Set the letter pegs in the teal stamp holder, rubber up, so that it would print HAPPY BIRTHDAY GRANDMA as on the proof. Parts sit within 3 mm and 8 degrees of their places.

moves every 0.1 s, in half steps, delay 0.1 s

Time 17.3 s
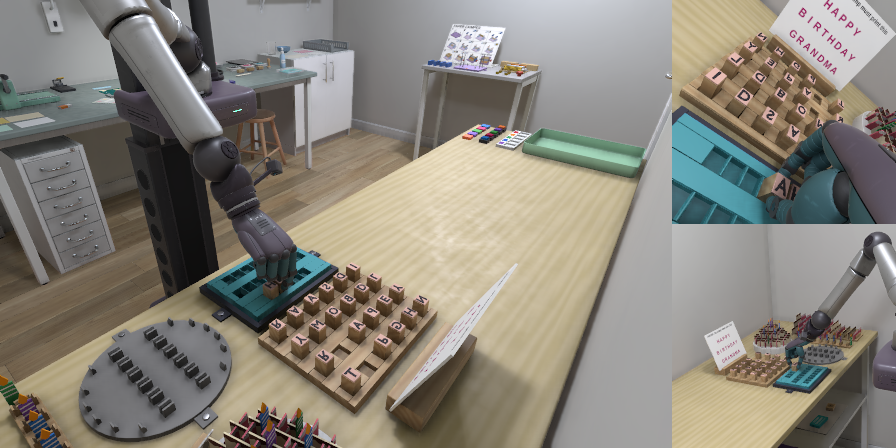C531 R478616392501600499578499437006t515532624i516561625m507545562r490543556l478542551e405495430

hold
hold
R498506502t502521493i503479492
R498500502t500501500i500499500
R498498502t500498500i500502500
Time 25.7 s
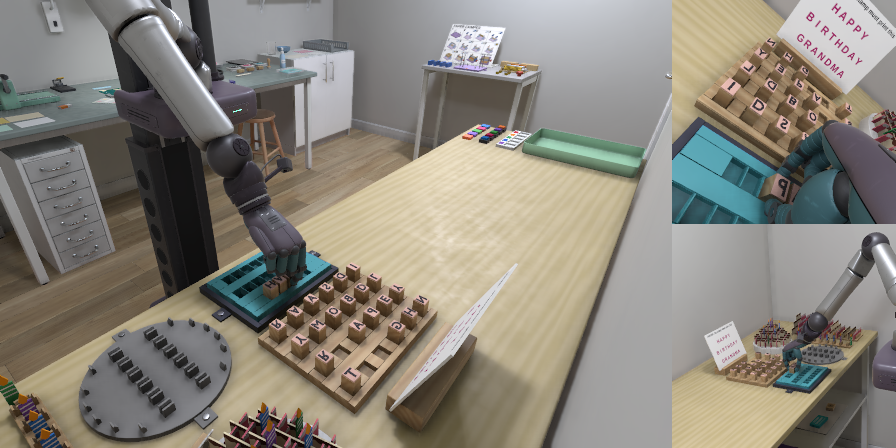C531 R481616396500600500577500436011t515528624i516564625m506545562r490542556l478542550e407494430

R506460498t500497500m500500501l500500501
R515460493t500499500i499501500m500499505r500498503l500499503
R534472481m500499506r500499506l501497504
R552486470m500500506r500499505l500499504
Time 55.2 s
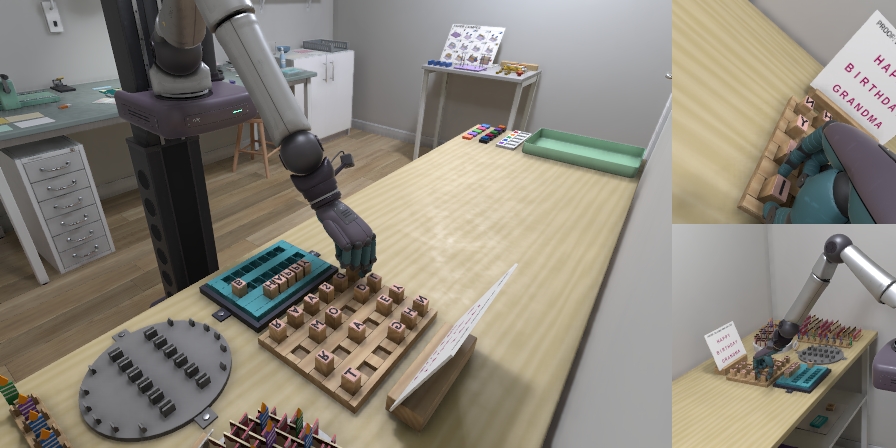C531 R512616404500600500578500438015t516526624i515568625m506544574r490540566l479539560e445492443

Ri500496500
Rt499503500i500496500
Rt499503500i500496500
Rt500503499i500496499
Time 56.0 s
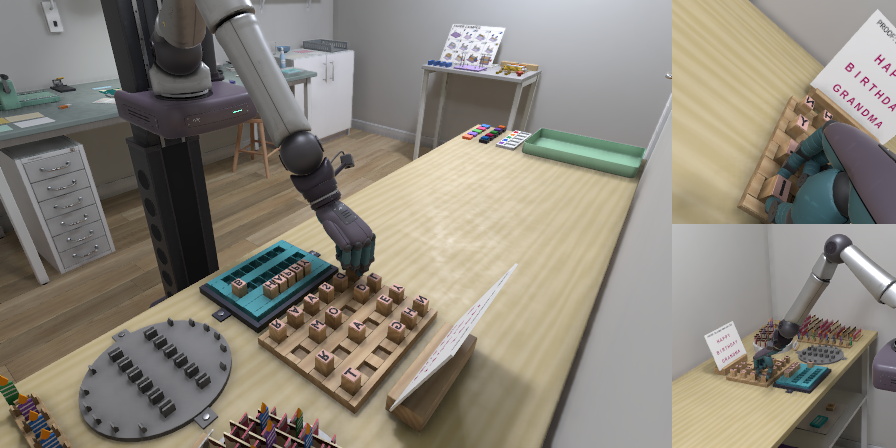C531 R512617404500600501578500438006t515531624i516562625m506544573r490540564l479539558e445492443

R498464502i507464480m500500497r500500497
R498446502m500500497r500500497l500500498
R492438499m500500497r500500497l500500498
R478442494
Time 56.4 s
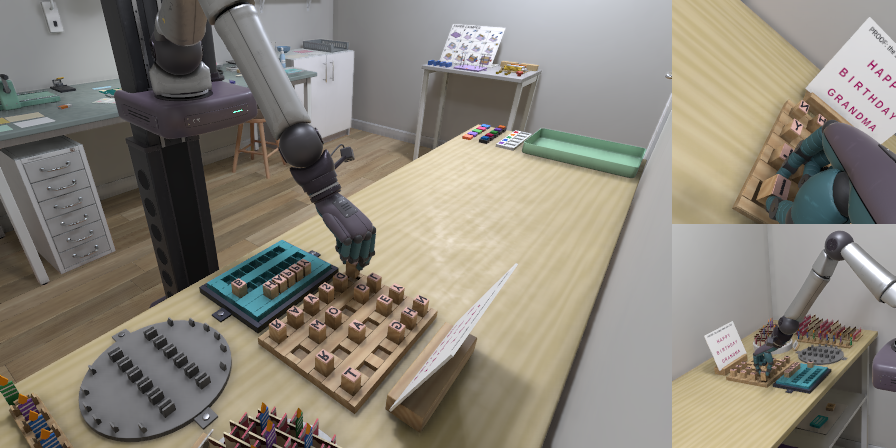C531 R512610404500600500578500438006t515532624i516562625m507544568r490540560l479540554e445485447

R459456491m500500497r500501497l500501498
R431476485500500502500
R411490479m500500497l500501498
R394498474
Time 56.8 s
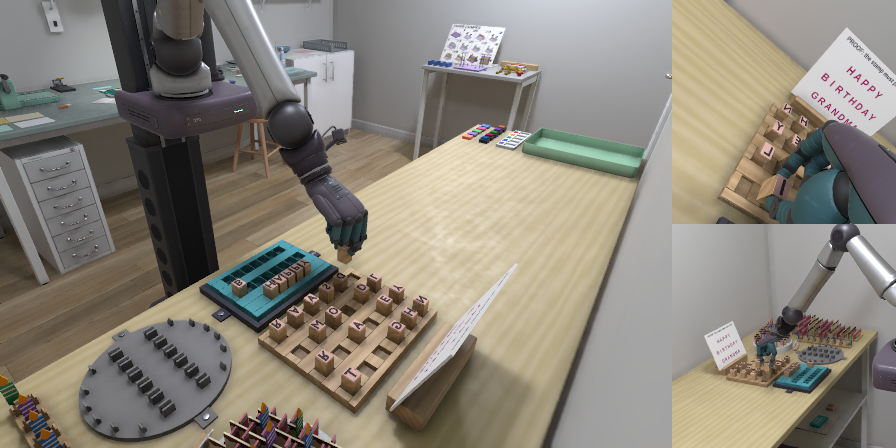C531 R504603402500600500578500438006t515532624i516562625m507544565r490541557l478541552e436480447

R388500473m500501498r500501499
R384498473
R386498473
R388498475r499502499
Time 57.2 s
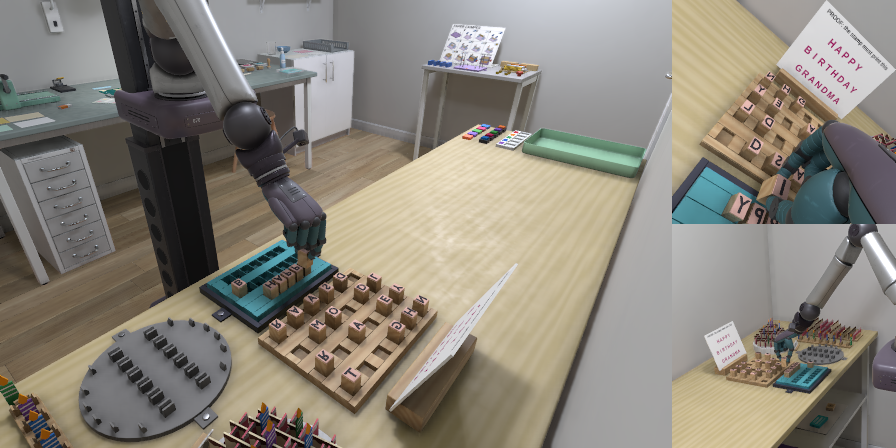C531 R484603398500600500578500438006t515532624i516562625m507545563r490542556l478542551e416480441

R395500478
R413502481
R437504487
R462506493
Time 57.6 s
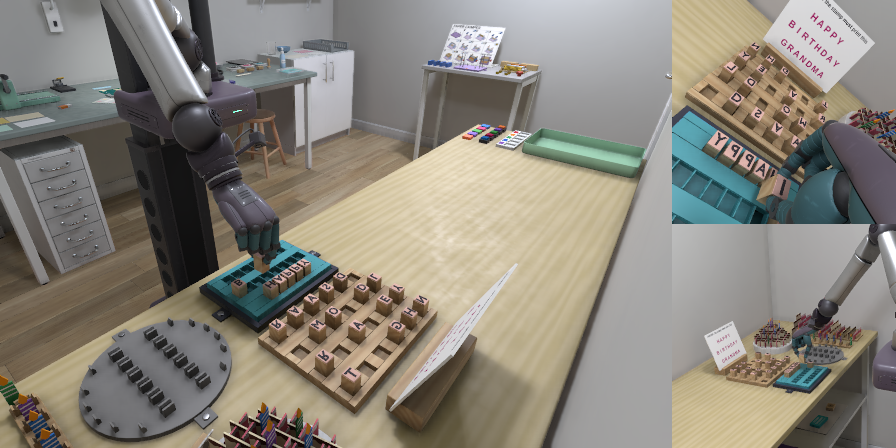C531 R467604394500600500578500438006t515532624i516562625m507545563r490543556l478542551e400481439

R482506497
hold
R498500502
hold
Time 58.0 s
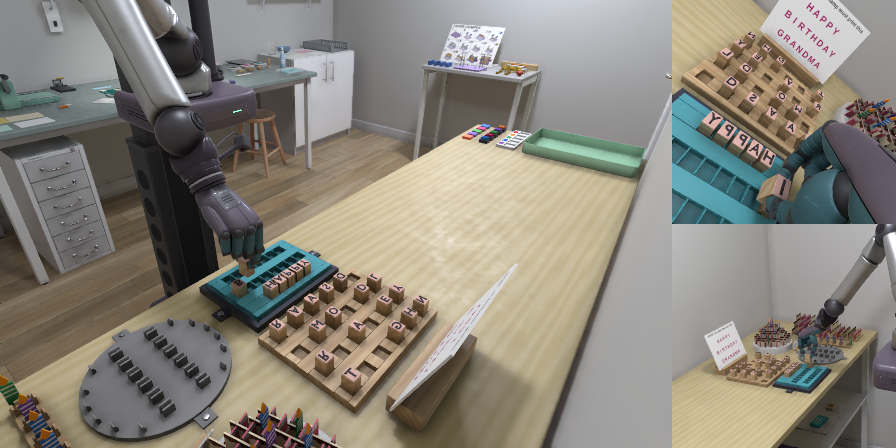C531 R464605393500600500578501438006t515532624i516562625m507545563r490543556l478542551e398482439

hold
hold
R500510502498502500500
R500522502498504498500
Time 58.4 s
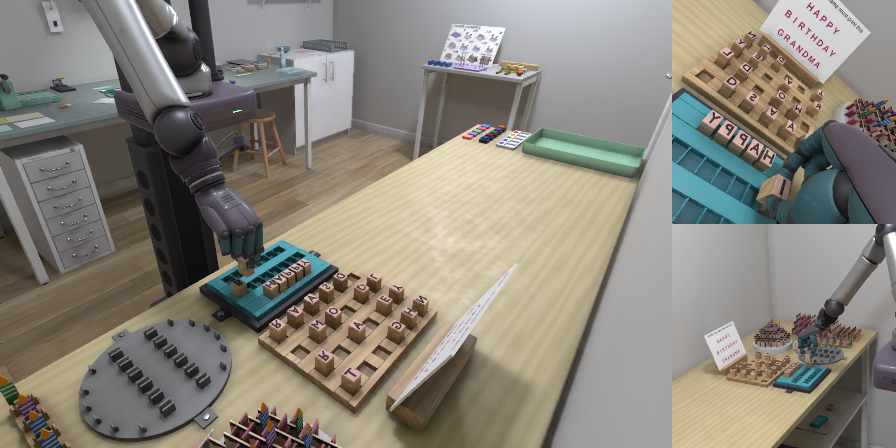C531 R464605393500600500578500438006t515532624i516562625m507545563r490543556l478542551e398482439

R500532502t506537481
R500534502500504498500
R500530500
R500528502
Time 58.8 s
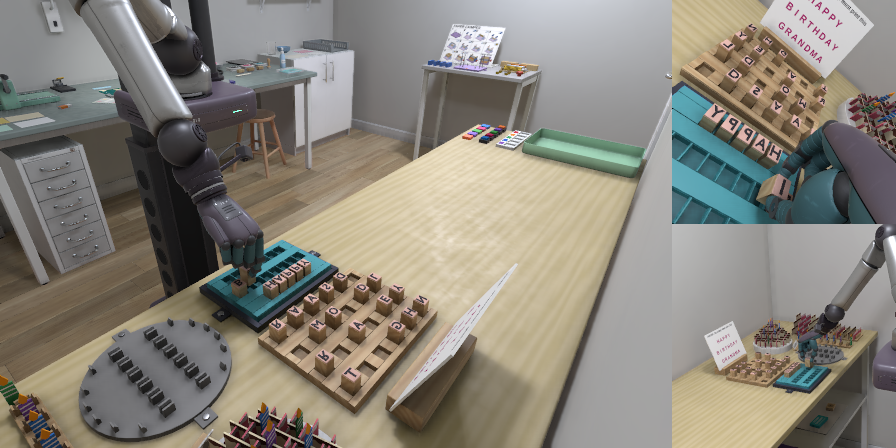C531 R464611393501600500577500436006t516532624i516562625m507545563r490543556l478542551e397487435

R500524502
R500524502
R500524502
R498524502
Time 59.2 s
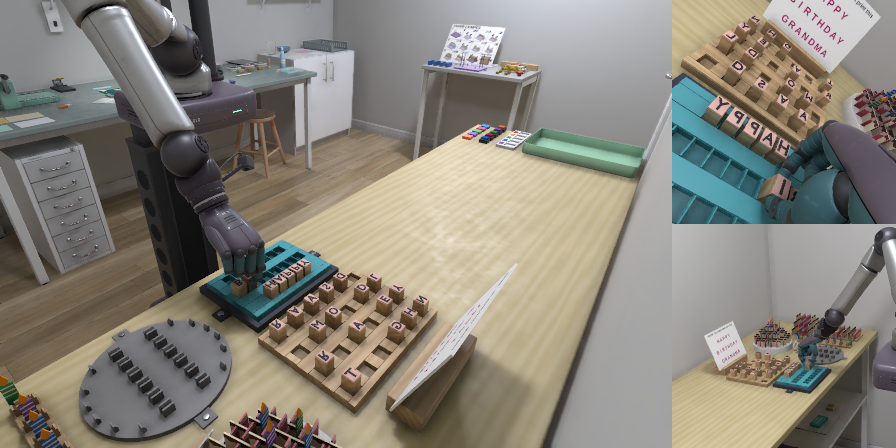C531 R464615393501600500577499436006t516532623i516562625m507545563r490543556l478542551e397490433

R498518502
R498512502
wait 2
R498506502t503520493i503480493
R498500502t500501500i500500501
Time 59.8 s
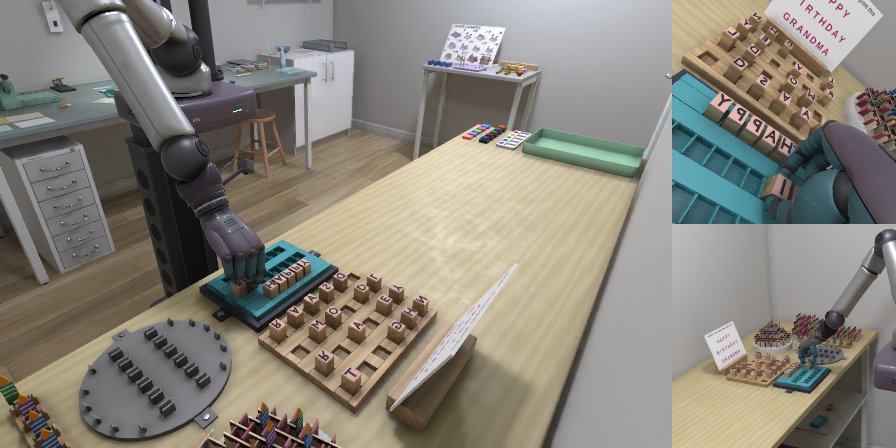C531 R464616393501600499577499436007t516532623i516562625m507545563r490543556l478542551e396492432

R498498502t500498500i500502500
R498496502t500497500i500503500
R498484504i500502499
R498470502
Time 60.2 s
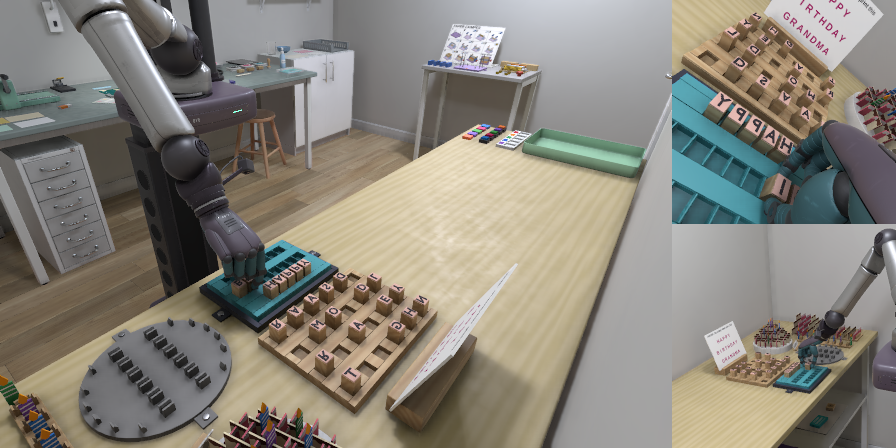C531 R464616393501600500577499436011t516529624i515565625m507545563r490543556l478542551e396492433

R504460496t500499500
R511460487
R526474470t500498500m500499505r500498504l500499504
R542486451i500501501m500499506l500499503
